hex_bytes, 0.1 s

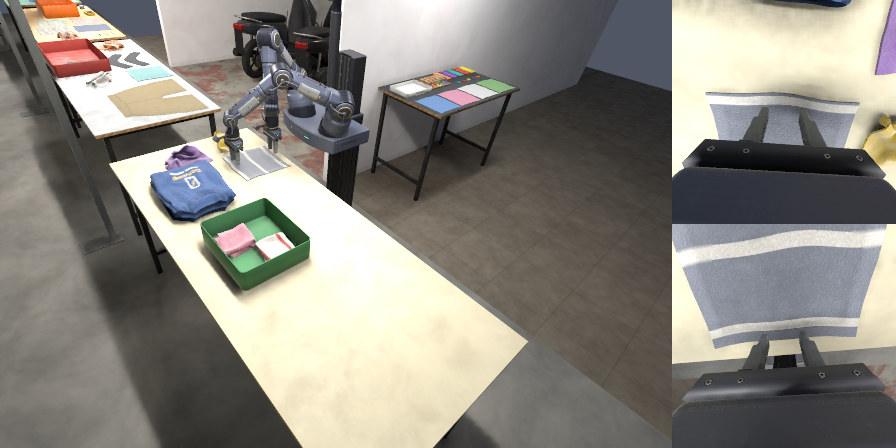R -267 995 1780, 0 100 0, -64 0 77, 43. L -438 995 1637, 0 100 0, -63 0 77, 44. Base. Camera 1045, 5 64 76, 100 -8 0

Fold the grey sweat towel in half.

8008008188008008009AF8007FE81980080080099D800800800
